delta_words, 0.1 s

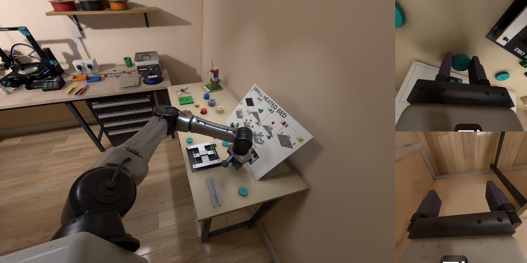R 218 525 -141, 0 100 0, -30 0 95, 94. L 186 619 409, 0 100 0, -53 0 85, 36. Base. Head 73 45. Camera 1462, 0 70 71, 100 0 0

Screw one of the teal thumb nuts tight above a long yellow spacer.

R right 0 L left 22 up 23 away 7 ccw 23 close 35 B500500500
